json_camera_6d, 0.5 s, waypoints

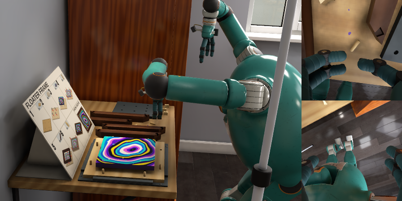R 253 -203 1799, -5 93 37, 40 -32 86, 113, tips 0 -65 145, 12 64 147, -12 65 146. L 23 74 1732, -5 93 37, -8 -37 93, 16, tips 0 17 129, 12 -16 130, -12 -16 130. Base. Camera 736, 5 -93 -36
{"right": {"position": [0.253, -0.203, 1.799], "rotation": [-0.913, -0.194, 0.359, 0.405, -0.315, 0.858], "gripper": 0.113, "thumb": [0.000, -0.065, 0.145], "index": [0.012, 0.064, 0.147], "middle": [-0.012, 0.065, 0.146]}, "left": {"position": [0.023, 0.074, 1.732], "rotation": [-0.996, -0.017, -0.087, -0.075, -0.368, 0.927], "gripper": 0.016, "thumb": [0.000, 0.017, 0.129], "index": [0.012, -0.016, 0.130], "middle": [-0.012, -0.016, 0.130]}, "base": [0.000, 0.000, 0.000]}

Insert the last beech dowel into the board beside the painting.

{"right": {"position": [0.253, -0.203, 1.799], "rotation": [-0.913, -0.193, 0.359, 0.405, -0.315, 0.858], "gripper": 0.112, "thumb": [0.000, -0.065, 0.145], "index": [0.012, 0.064, 0.147], "middle": [-0.012, 0.065, 0.146]}, "left": {"position": [0.022, 0.112, 1.747], "rotation": [-0.995, -0.020, -0.097, -0.083, -0.368, 0.926], "gripper": 0.016, "thumb": [0.000, 0.017, 0.129], "index": [0.012, -0.016, 0.130], "middle": [-0.012, -0.016, 0.130]}, "base": [0.000, 0.000, 0.000]}
